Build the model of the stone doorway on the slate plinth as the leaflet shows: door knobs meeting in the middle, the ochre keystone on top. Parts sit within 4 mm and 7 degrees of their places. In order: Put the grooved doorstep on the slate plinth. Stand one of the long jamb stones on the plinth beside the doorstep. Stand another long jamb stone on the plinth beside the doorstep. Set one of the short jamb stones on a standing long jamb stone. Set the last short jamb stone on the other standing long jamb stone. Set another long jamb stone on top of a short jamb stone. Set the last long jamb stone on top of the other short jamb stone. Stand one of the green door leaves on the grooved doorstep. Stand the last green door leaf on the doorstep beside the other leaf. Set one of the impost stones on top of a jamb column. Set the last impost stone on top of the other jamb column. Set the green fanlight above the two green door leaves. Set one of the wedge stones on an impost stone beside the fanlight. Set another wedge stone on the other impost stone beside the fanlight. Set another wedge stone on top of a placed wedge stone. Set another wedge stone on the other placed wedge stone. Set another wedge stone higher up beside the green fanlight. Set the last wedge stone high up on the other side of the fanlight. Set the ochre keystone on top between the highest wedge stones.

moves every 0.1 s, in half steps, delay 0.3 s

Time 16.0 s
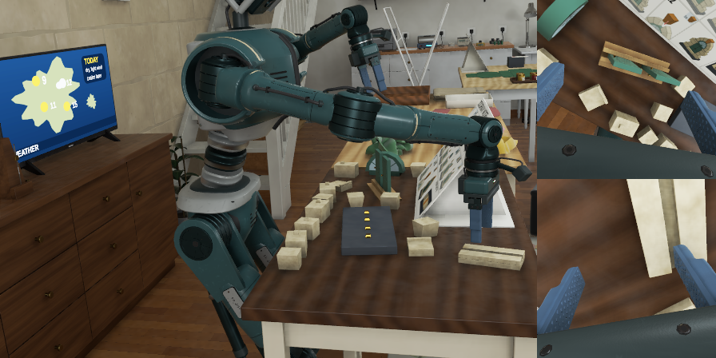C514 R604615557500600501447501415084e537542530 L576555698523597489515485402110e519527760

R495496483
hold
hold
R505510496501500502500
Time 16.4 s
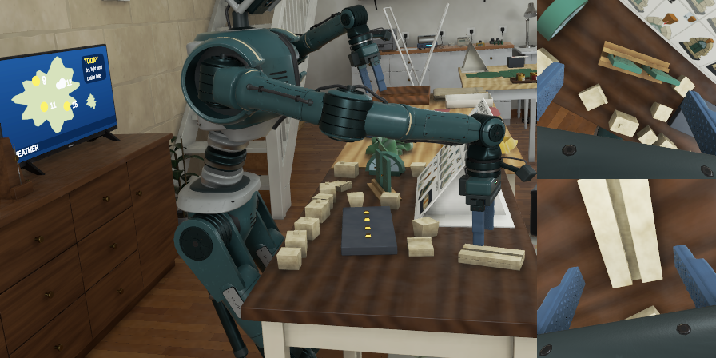C514 R601612547501600501450501414084e532541523 L576555698523597489515485402110e519527760

R510522492
R513536490
R515544490498500501500
R510540492
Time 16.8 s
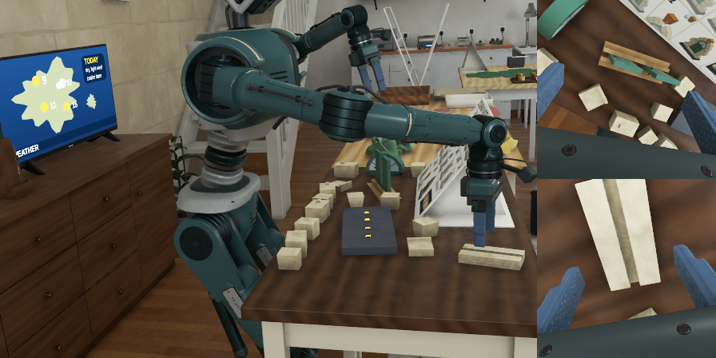C514 R602614546500600501450501414084e532541523 L576555698523597489515485402110e519527760

R505532496
R504516499
R500506500
hold
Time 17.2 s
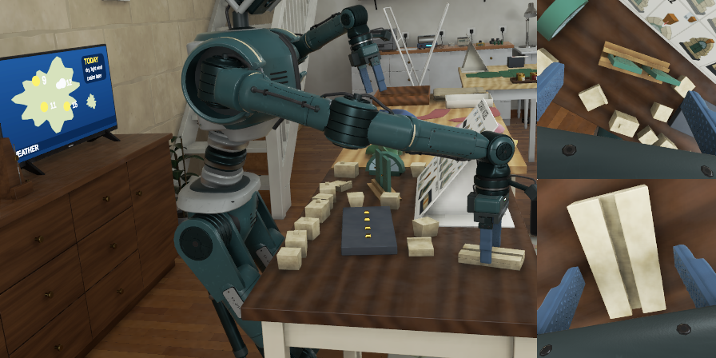C514 R604622544499600501450500414084e534545528 L576555698523597489515485402110e519527760

R500500500500500500467
hold
hold
hold
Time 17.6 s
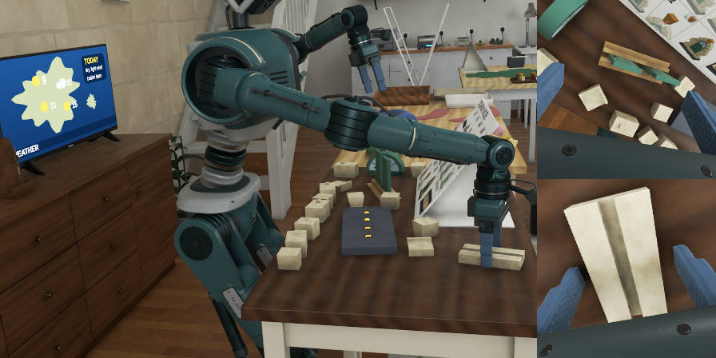C514 R605623544500600500450500414084e535546528 L576555698523597489515485402110e519527760

hold
hold
hold
hold
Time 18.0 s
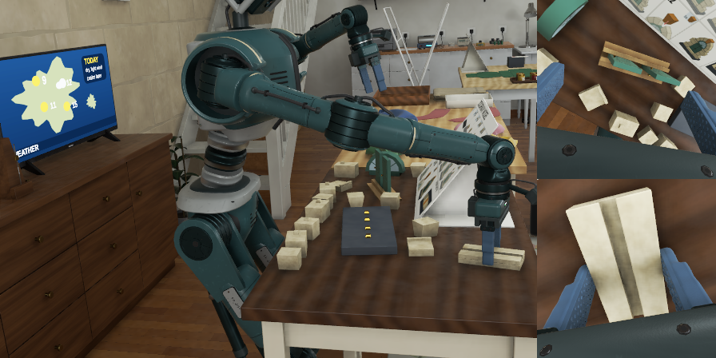C514 R605623545499600501450500413060e535546529 L576555698523597489515485402110e519527760

R498484501500502500500
R493464505500506500500
R478444521502516499500
R459438542502528499500e476462460
R448442553500534500500
R445452556500538500500
